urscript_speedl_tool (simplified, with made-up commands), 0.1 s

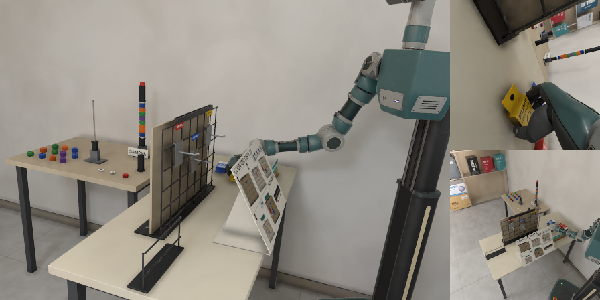R 104 603 1565, 16 86 49, -95 0 31, 51, tips 16 14 124, 21 80 125, 4 80 125, -13 78 122, -28 76 109. Base. Camera 623, 2 29 96, 100 -7 0

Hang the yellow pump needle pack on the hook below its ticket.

speedl(in_tool([-0.043, 0.003, -0.081, -0.02, 0.08, 0.01]), a=5)
rq_move(160)
set_thumb([0.000, 0.000, 0.000])
set_index([0.000, 0.000, 0.000])
set_middle([0.000, 0.000, 0.000])
set_ring([0.009, -0.007, 0.001])
set_little([0.000, 0.000, 0.000])
set_base([0.000, 0.000, 0.00])
